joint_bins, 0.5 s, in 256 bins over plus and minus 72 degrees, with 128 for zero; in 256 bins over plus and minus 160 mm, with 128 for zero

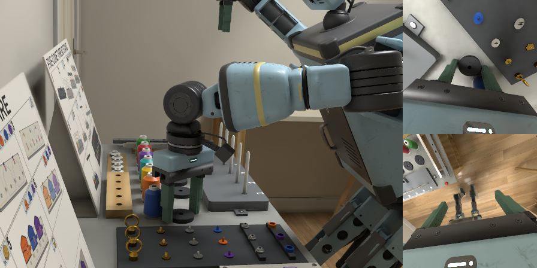R joints 160 34 -90 100 -52 105 -109, 406 -148 336, 0 0 -100, 0 -100 0, 110. L joints 135 63 -117 87 -82 77 -28, 530 456 15, 0 0 -100, 76 65 0, 57. Torso joints 382. Base. Camera 573 1288 383, -8 -96 -25, -100 7 7

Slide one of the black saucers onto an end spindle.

128 128 128 128 128 128 128 255 130 128 129 129 129 131 128 88 128 128 128 128
